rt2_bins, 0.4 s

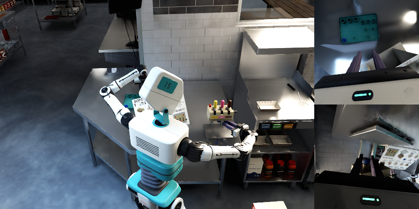R 668 -155 86, 35 92 -17, -94 35 0, 30. L 472 469 256, 31 22 -93, 60 -80 1, 40. Base. Camera -924 -775 1397, 64 52 -56, 61 -79 -4

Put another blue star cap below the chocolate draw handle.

0 128 128 128 128 128 128 254 126 189 78 126 129 161 175 128 128 128
